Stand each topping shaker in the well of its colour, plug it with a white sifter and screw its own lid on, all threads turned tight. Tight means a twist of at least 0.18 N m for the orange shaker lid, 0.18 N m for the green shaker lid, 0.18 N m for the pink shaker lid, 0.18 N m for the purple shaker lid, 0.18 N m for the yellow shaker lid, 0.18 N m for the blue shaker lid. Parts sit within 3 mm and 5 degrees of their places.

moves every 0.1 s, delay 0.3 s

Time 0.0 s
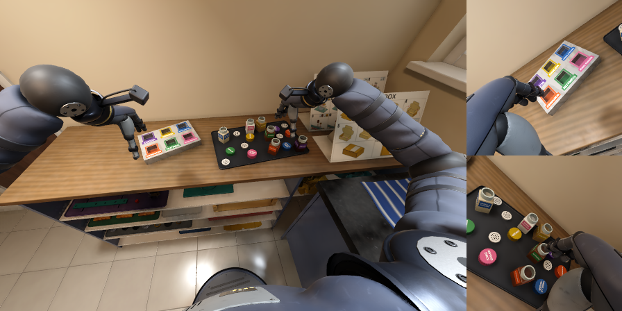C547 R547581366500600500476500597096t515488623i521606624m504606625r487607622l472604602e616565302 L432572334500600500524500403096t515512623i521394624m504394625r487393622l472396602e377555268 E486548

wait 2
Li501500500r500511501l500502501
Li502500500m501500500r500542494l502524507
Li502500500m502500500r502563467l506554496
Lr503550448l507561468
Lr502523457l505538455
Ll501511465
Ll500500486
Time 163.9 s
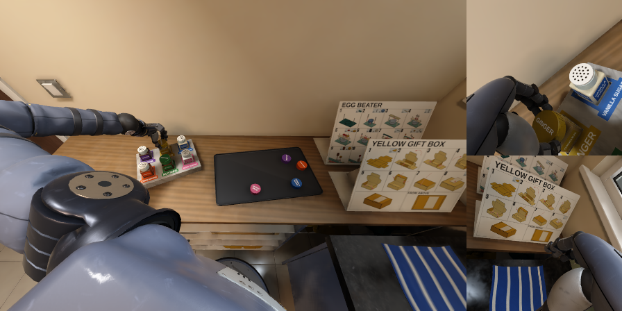C550 R626562248500600500555500584096t515488623i521606624m504606625r487607622l472604602e611533150 L415629381500600500488500401037t514480624i524429625m506428625r490457556l478458551e382533300 E534550

L499500500500514500500
L499500499500514500500t503474493i498512497m500513496
L500500499500513500500t503476494i498511498m500512497
L501501499500514500500t502480495i499509498m500510497
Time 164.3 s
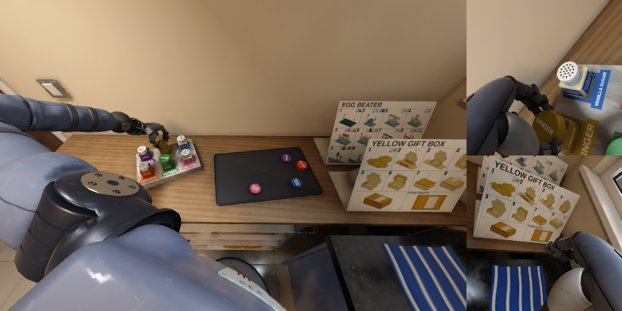C550 R626562248500600500555500584096t515488623i521606624m504606625r487607622l472604602e610533150 L415629381500600500464500407037t514480624i524429625m506428625r490457556l478458551e384530301 E534550

L500501500500515500500
L500501500499521501500t502477494i499511497m500512496
L500501499499530501500t502480495i499510498m500510497
L500501499500536500500
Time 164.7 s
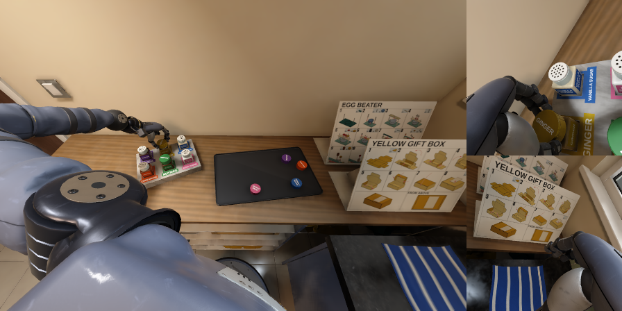C550 R626562248500600500555500584096t515488623i521606624m504606625r487607622l472604602e611533150 L415629381500600500445501416038t515480624i524428625m506427625r490457556l478458551e382536299 E534550

L500501500500542500500t502478495m500511497
L500501500500548500500t502475494i498512498m500512497
L500501500500551500500t502472493i498513497m500514496
L500501499500549500500t502471492i498514497
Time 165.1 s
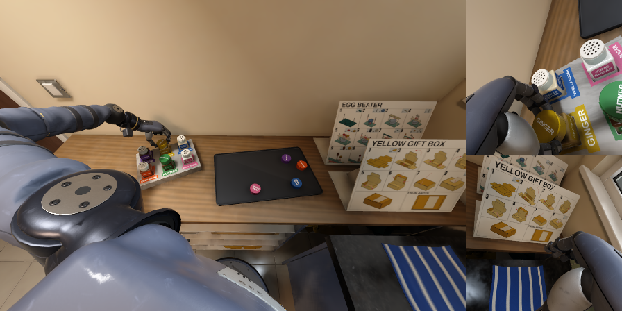C550 R626562248500600500555500584096t515488623i521606624m504606625r487607622l472604602e611533150 L415629381500600500413500450038t515480624i524428625m506427625r490457556l478458551e382543302 E534550

L500500499500532500500m499514495
L500500499499512501500
hold
L500500499500500500500t502473493i499512497m500512496
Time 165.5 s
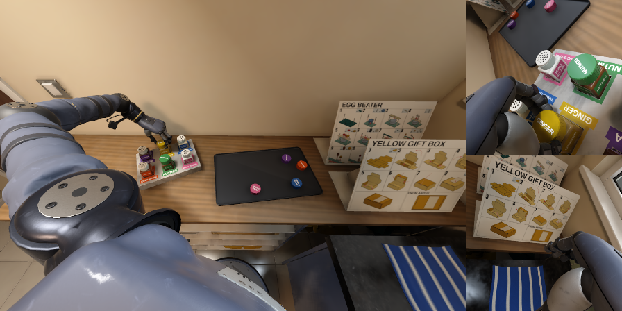C550 R626562248500600500555500584096t515488623i521606624m504606625r487607622l472604602e611533149 L415629381501600501402501519037t515480624i524429625m506428625r490457556l478458551e391549316 E534550

Lt502479495i499509498m501509497
hold
Lt501483497i499507499m500508498
Lt500493499i500503499m499503499
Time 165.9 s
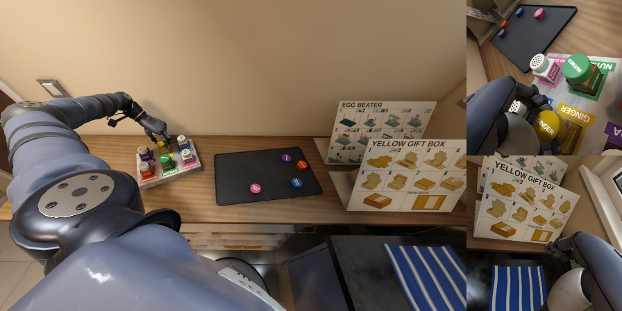C550 R626562248500600500555500584096t515488623i521606624m504606625r487607622l472604602e611533150 L415629381501600500403501523037t515481624i524429625m505428625r490457556l478458551e393551319 E534550

L499500499t500501500i500499500m499500500
L499500500t500502500i500498500m500498500
L499500501500499500500t500503500i500497500m500497500
L499500500500487500500t500503500i500496500m500496500
L499500500500473501500t500504500i500494500m500494500r500500503l500500502
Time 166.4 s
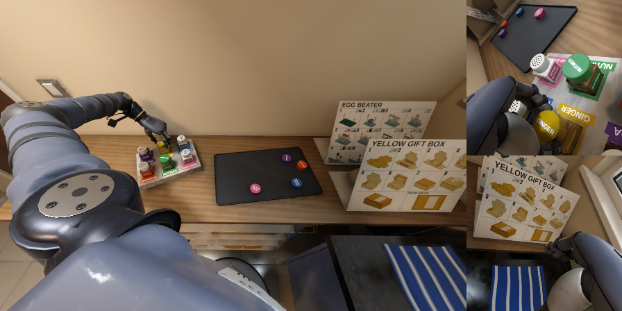C550 R626562248500600500555500584096t515488623i521606624m504606625r487607622l472604602e611533150 L415629381501600500403501523040t515482624i524428625m505427626r490457556l478458551e393550319 E534550

L500500499500461500500t500502500m501496500r500501504l501502505
L501499499500453500500r500502507l501503505
L500499499501452500500l501502505
L500499500501454500500r500500503l500500503
